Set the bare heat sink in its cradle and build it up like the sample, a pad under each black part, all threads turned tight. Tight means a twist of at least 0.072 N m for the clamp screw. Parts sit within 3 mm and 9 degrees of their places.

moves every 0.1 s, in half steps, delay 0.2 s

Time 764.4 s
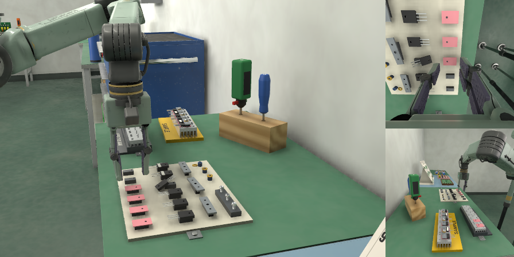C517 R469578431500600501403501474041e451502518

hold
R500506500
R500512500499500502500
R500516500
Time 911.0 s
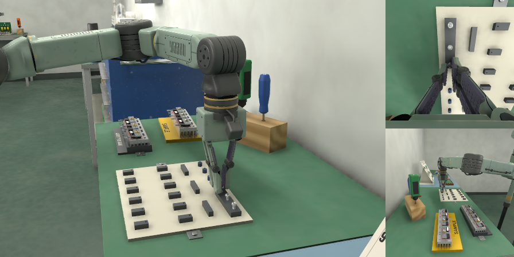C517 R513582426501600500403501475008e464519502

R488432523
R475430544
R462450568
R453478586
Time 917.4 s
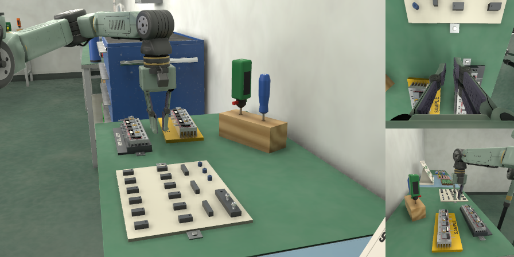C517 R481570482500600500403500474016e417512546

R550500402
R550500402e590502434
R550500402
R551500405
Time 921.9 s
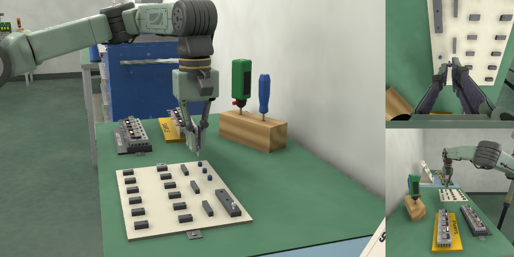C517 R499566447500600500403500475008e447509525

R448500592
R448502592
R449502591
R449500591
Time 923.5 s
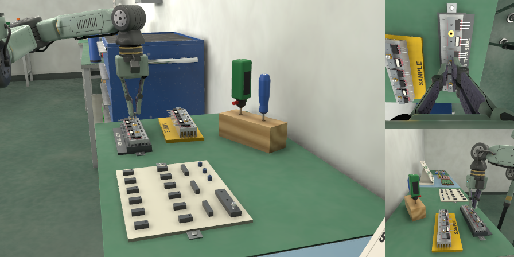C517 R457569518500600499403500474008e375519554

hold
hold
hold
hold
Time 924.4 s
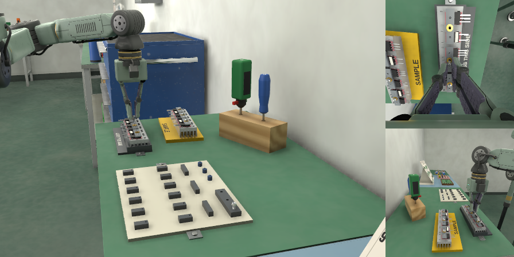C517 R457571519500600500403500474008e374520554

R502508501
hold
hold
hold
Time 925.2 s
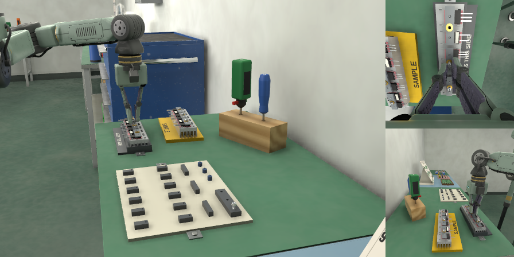C517 R457575519500600500403500474008e374522554

hold
hold
R500500500500500500507
hold
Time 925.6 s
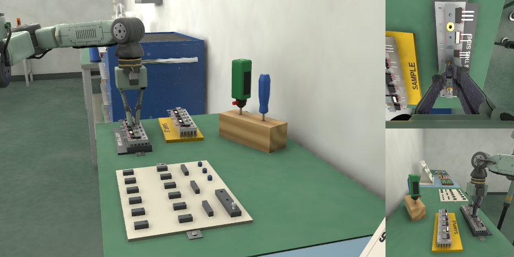C517 R457575519500600500403500474008e374522554

hold
hold
hold
hold
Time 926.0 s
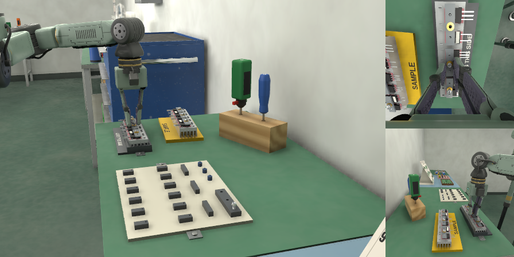C517 R457575519500600500403500474015e374522554

R505484489
R513470475
R527474451
R540486426
R549496410
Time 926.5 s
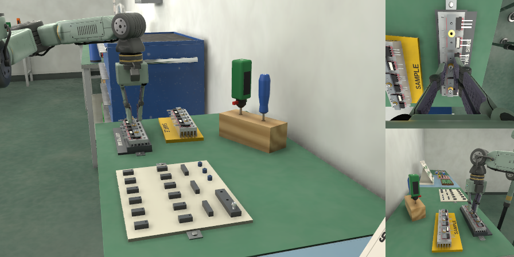C517 R460571513500600500403500474015e380519554

R551500405
R550500407
R550500407
R550500407
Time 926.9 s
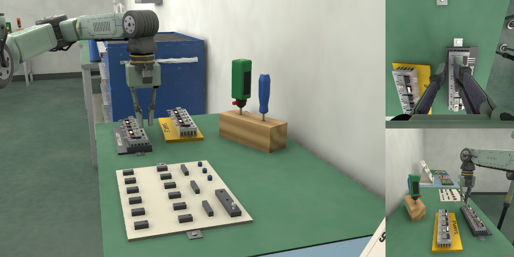C517 R471571494499600501403500474015e402516552

R549500408e598498463
R549500408
R551500405
R550500407
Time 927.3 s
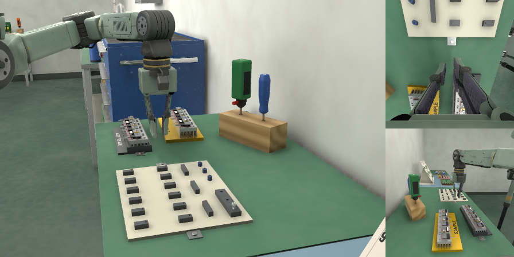C517 R482571474499600500403499474015e424514543

R549500408499502497500
R549500410
R549500410
R549500410
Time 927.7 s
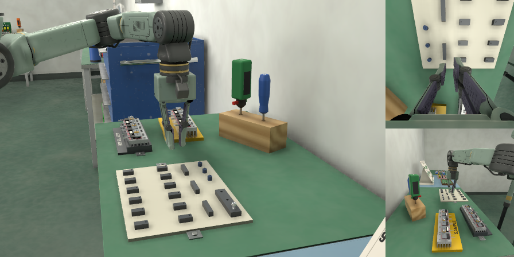C517 R493571454500600500403500475015e443512529

R549500408
R550498407
R551500409
R552500408
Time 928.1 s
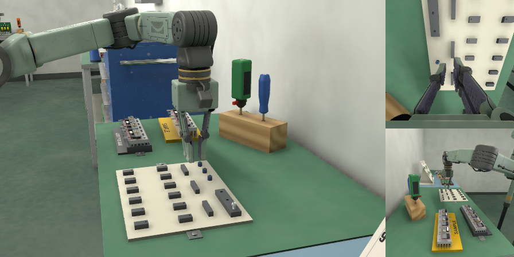C517 R504570434500600500403500475015e458512512

R549502408
R544508419
R537516433
R525526456
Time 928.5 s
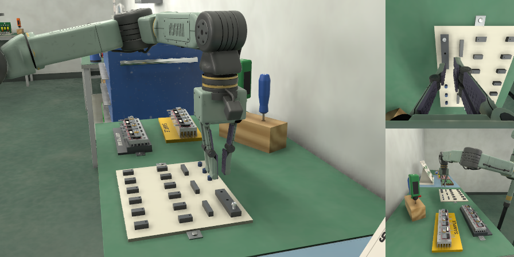C517 R514571415500600501403500475015e467513492

R512530481
R505522496
R503508499
hold
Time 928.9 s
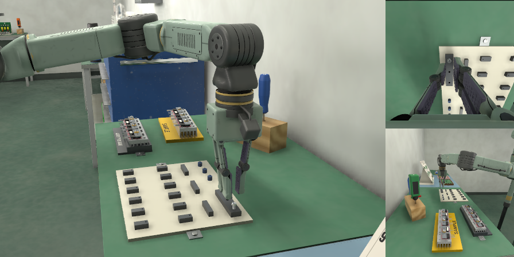C517 R518576409500600500403500475015e470515486

hold
R499506502
R501512503
R502516501
R500518500
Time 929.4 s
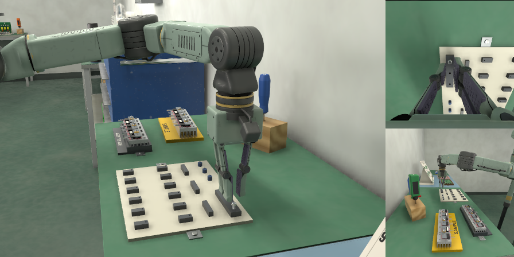C517 R518577409500600500403500475015e470516486

R500518500
R500514500
hold
R500502500
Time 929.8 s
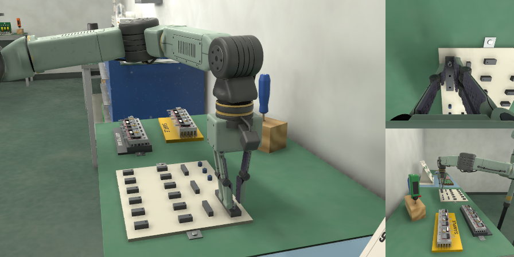C517 R518581409500600500403500475015e470518486

R500500500500500500492
hold
hold
hold
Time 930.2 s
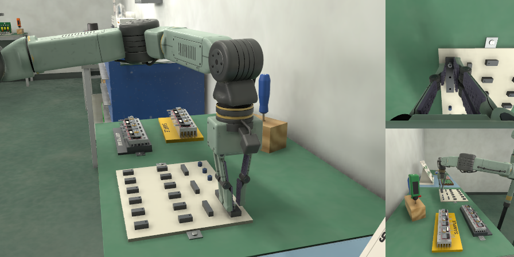C517 R518581409500600500403500475013e470518486

hold
hold
R499478502
R498454504
R490436520
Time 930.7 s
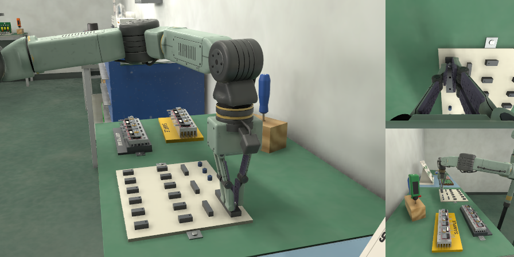C517 R518581409500600500403500475008e470517486

R478430538e483468541
R463446564e474476568
R452474581e467490586
R447494590
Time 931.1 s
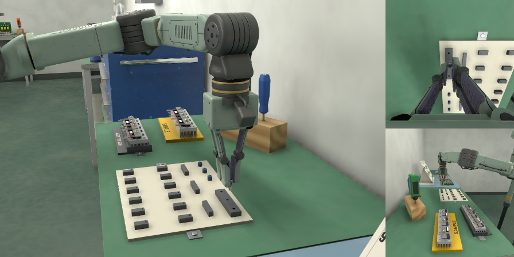C517 R515568415501600500403501475008e466511495

R445500593
R445502593
R446502591
R447502590
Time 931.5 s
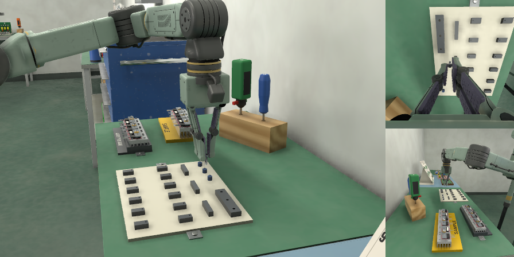C517 R503566434501600500403501475008e456510515

R443502592
R444502591
R445500593
R446500591
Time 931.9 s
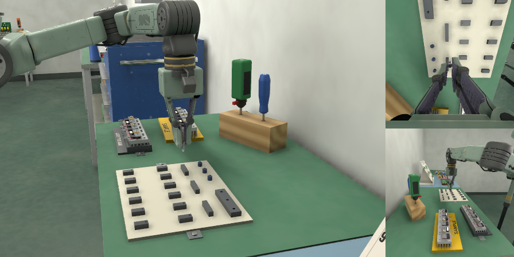C517 R491566453501600500403501475008e440511532

R446502591
R445502593
R446500591
R447500590
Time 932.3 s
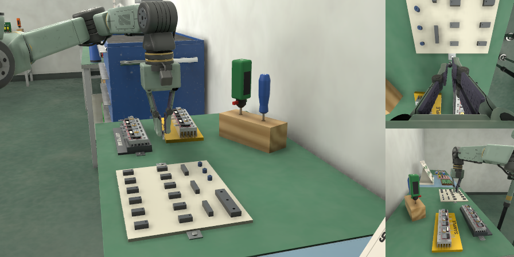C517 R479566473501600500403501475008e420512545

R446500591e393522537
R450504584
R456510576
R471518552
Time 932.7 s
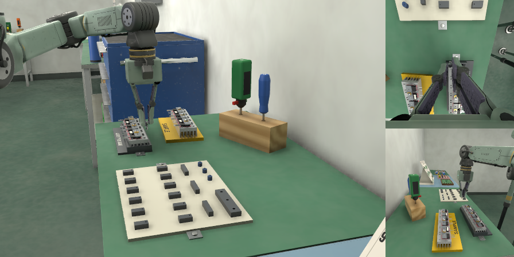C517 R467566492501600500403501475008e397517553

R483524529
R494516512
R498506504
hold
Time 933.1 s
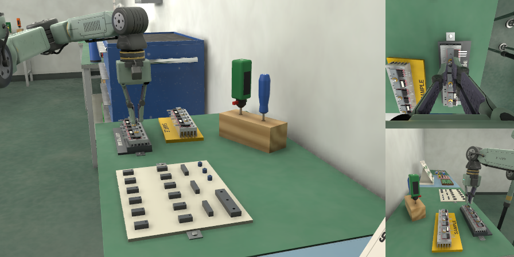C517 R461570502500600500403500475008e388520554

hold
R501502498
R501506498
R499508497
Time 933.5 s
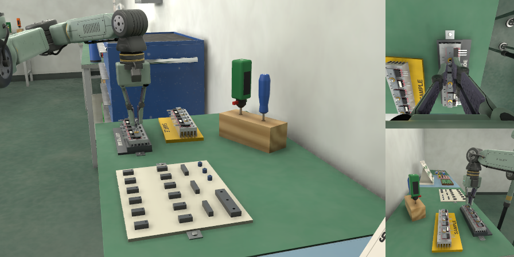C517 R461570502500600500403500475008e388520554

R498508499
R500508500
R500508500
R500506500
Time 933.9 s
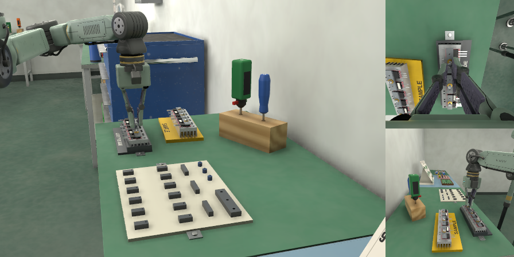C517 R461572502500600500403500475008e388521554

hold
hold
hold
R502510501
R502518501
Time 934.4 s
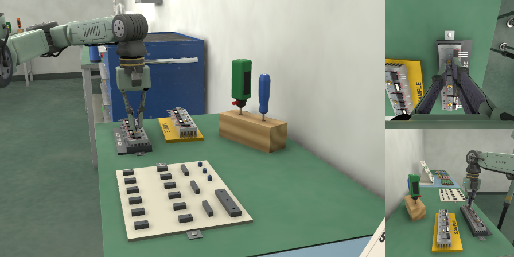C517 R461573502500600500403500475008e388521554

R500514500
hold
hold
hold
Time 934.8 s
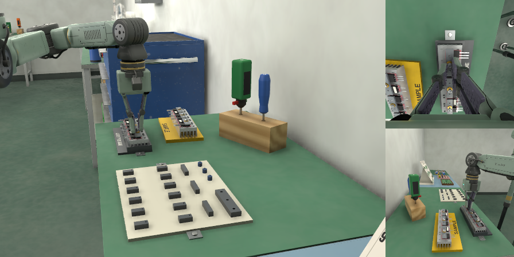C517 R461575502500600500403500475009e388522554

R500502500500500500507
hold
R500500500
hold
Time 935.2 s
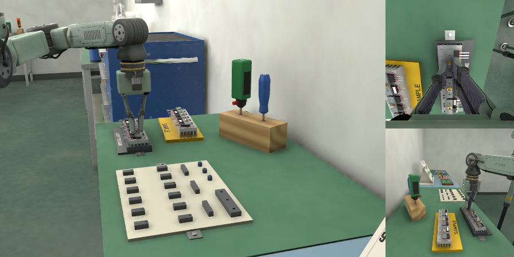C517 R461576502500600500403500475015e388522554

hold
hold
R502478501
R505452503500498500540
R520430506500494500500
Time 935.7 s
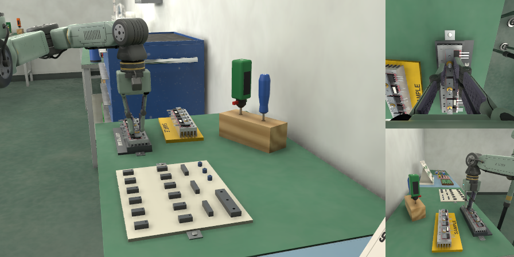C517 R461575502500600500403500475016e388521554

R539420511500490500500
R561422518500486500500e541436485
R576432523500482500500e548424477
R585436528500480500500e553436476
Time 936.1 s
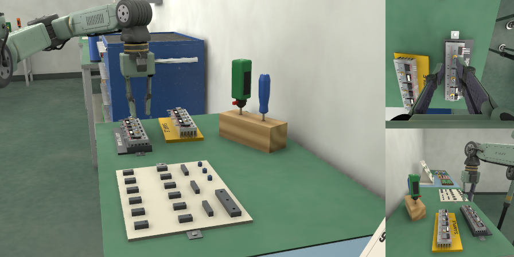C517 R467560504500600500405500470034e394511552

R585440528500480500500
R585440528500480500500
R587440527501480498500
R586440526503480499500
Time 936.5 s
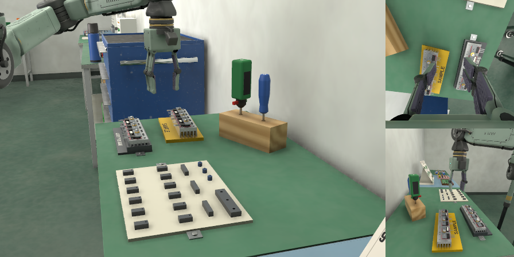C517 R485546510500600500410499456056e406500547

R585440528503480499500
R583442527501480498500
R577448526501482498500
R561458520503486499500
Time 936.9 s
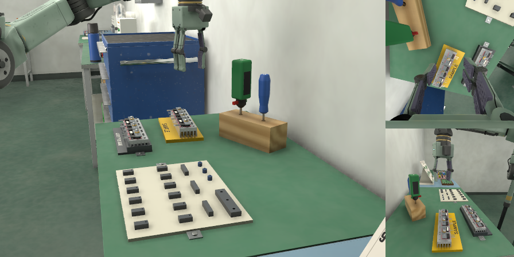C517 R503533516499600500418499443056e421494539

R543472513503490499500
R523486507
hold
hold
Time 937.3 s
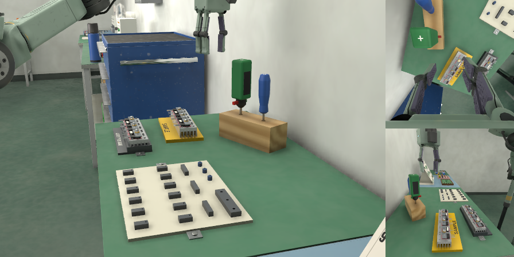C517 R515524519499600500423499436056e430491532

hold
B501500500
B509497500
B523491500
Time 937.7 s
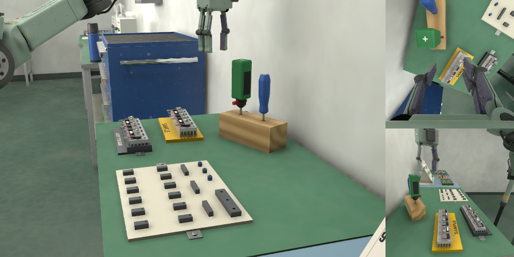C517 R515524520500600501423500436056e430491532

B536486500
B540485500
B534488500
B519493501
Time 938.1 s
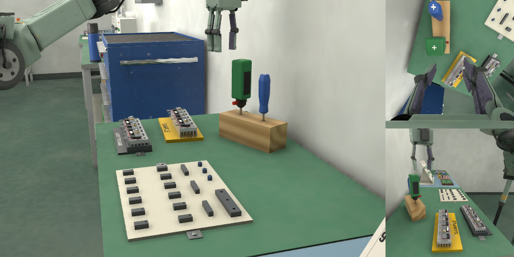C517 R527524518500600501423500436056e444491530

hold
hold
hold
hold
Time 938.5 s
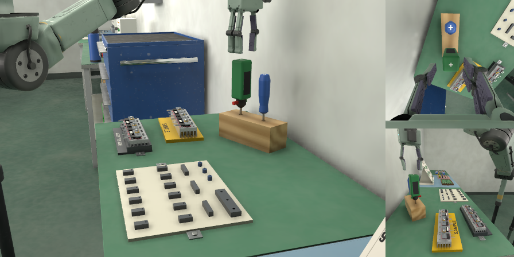C517 R534524517500600501423500436056e449491529

hold
hold
R500520500
R500544500
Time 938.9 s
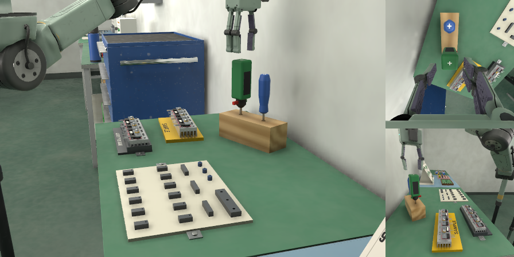C517 R534524518500600501423500436056e449491530

R499566502
R499578502498500499500
R500584500
R500580500
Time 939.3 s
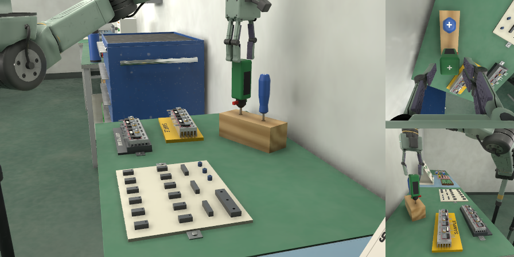C517 R533535518500600501423500436056e447497533

R500564500
R500542500
R500520500
hold
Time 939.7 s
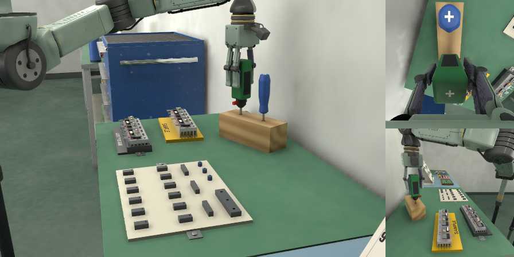C517 R534550518500600500423500436056e446503536

hold
R500500500500500500478
hold
hold
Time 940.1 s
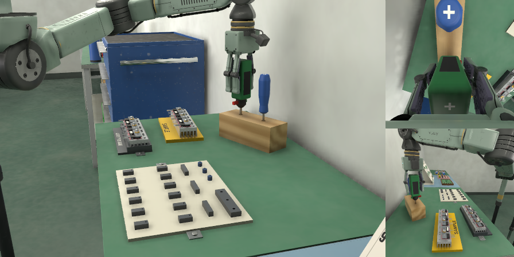C517 R534552518500600500423500436056e446504537

hold
hold
hold
hold
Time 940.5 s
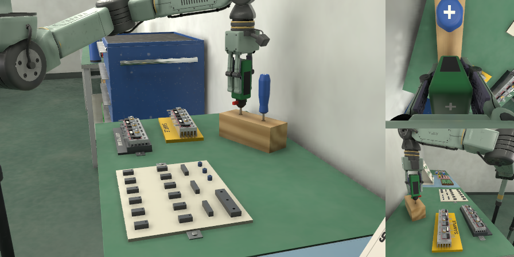C517 R534552518500600500423500436042e446504537

hold
R500478500
R500456500
R498430499
R497414501
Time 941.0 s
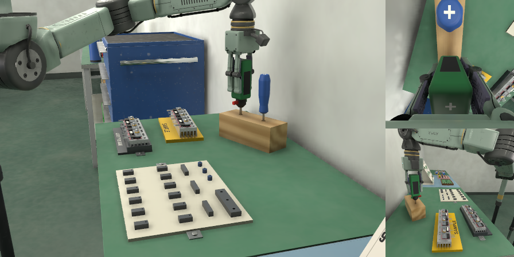C517 R534549518500600500423500436042e446502536

R487412503
R470422505
R439456514
R411484519
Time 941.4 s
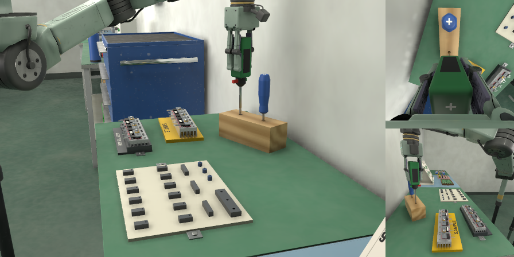C517 R532532518500600500423500436042e445494534

R399500522
R396502523
R400504520
R394506522
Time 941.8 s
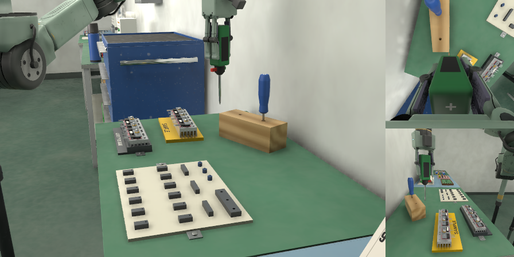C517 R513529522501600500423501436042e425493542

R394504522
R396504523
R397504521
R396504523
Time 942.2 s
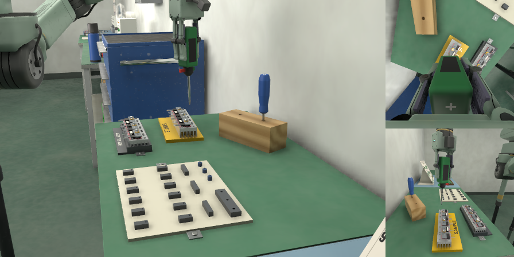C517 R491530526501600500423501436042e404495546

R397504521e388494485
R397506521e384490476
R404504520e401506478
R417508518e412506475
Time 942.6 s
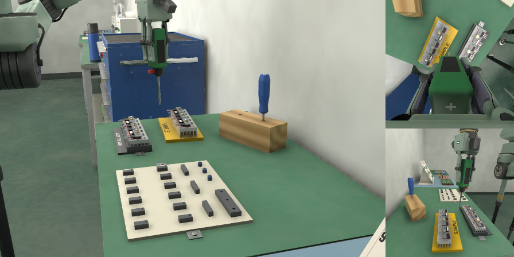C517 R469531530501600500423501436042e380496544

R444518512e435492473
R470522505e462494483
R489516503e481500493
hold
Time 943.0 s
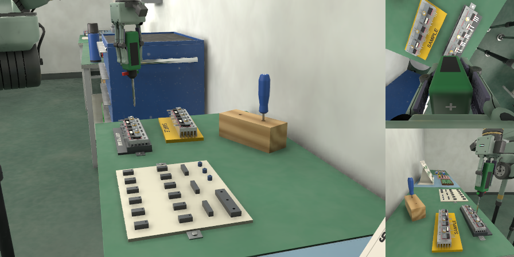C517 R454534533500600500423500436042e366496539

R500498500
hold
R500500500
R500508500
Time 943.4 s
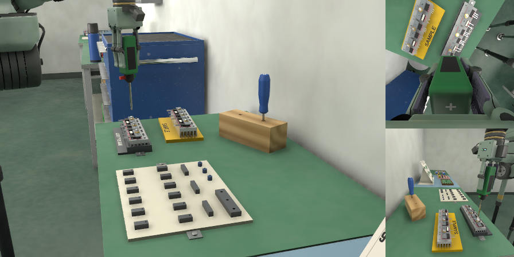C517 R453536533500600500423500436042e365496538

R500516500499500502500
R500518500
R500518500
hold
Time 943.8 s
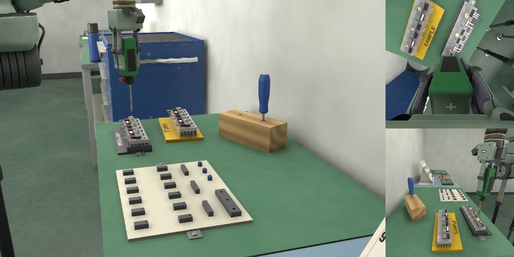C517 R453538533499600499423499436042e365497539

hold
hold
hold
R500500500
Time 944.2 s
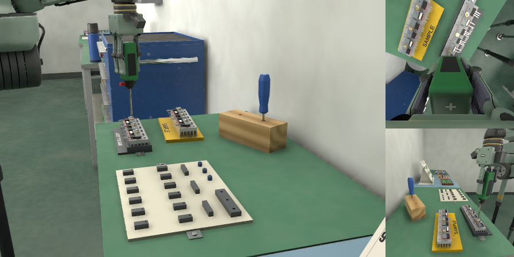C517 R453540533499600499423499436042e365498539

R500504500
R498506499
R500508500
R500510500
hold
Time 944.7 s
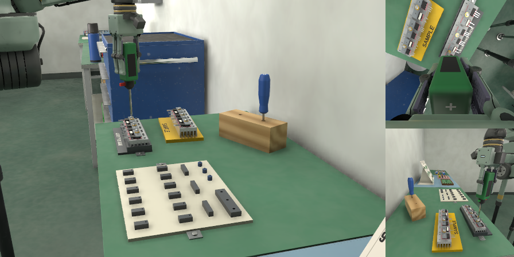C517 R453541533499600499423499436042e365499539

hold
hold
hold
R500508500
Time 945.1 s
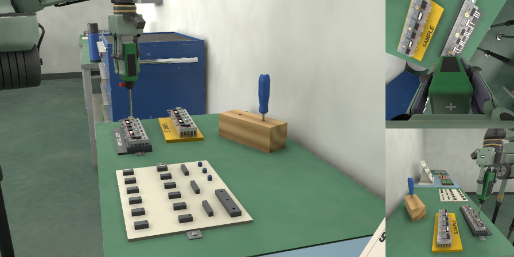C517 R453541533499600499423499436042e365499539

hold
hold
R500508500
hold
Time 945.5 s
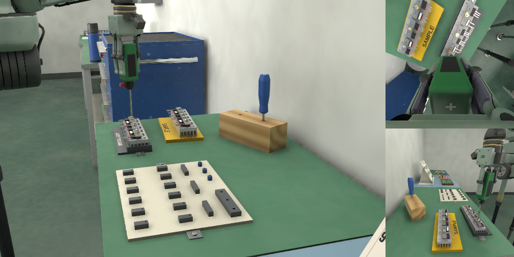C517 R453541533499600499423499436042e365499539

R500510500
hold
hold
hold
